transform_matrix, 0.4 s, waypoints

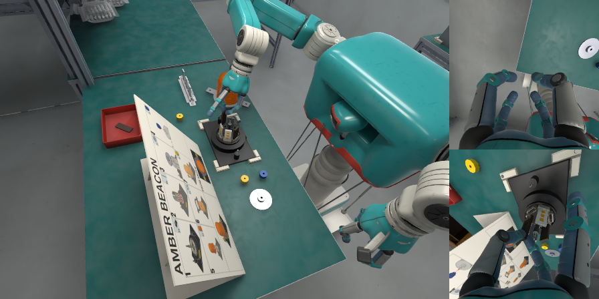R 467 -196 876, 36 16 -92, -42 91 -1, 0, tips 0 -6 122, 85 0 117, 0 7 122, -87 0 116. L 400 289 931, -1 1 -100, 81 -58 -1, 36, tips 0 25 123, 25 0 123, 0 -25 123, -25 0 123. Camera 733 271 1398, -30 -51 -81, -90 42 7
right matrix: -0.834 -0.417 0.360 0.467 -0.386 0.909 0.158 -0.196 -0.394 -0.007 -0.919 0.876; gripper: 0.000; thumb: 0.000 -0.006 0.122; index: 0.085 0.000 0.117; middle: 0.000 0.007 0.122; ring: -0.087 0.000 0.116
left matrix: 0.581 0.814 -0.007 0.400 0.814 -0.581 0.007 0.289 0.001 -0.009 -1.000 0.931; gripper: 0.036; thumb: 0.000 0.025 0.123; index: 0.025 0.000 0.123; middle: 0.000 -0.025 0.123; ring: -0.025 0.000 0.123

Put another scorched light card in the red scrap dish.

right matrix: -0.798 -0.476 0.370 0.486 -0.458 0.878 0.140 -0.209 -0.391 -0.058 -0.919 0.936; thumb: 0.000 0.003 0.116; index: 0.079 0.000 0.121; middle: 0.000 -0.007 0.113; ring: -0.078 0.000 0.120
left matrix: 0.581 0.814 -0.007 0.400 0.814 -0.581 0.006 0.289 0.001 -0.009 -1.000 0.931
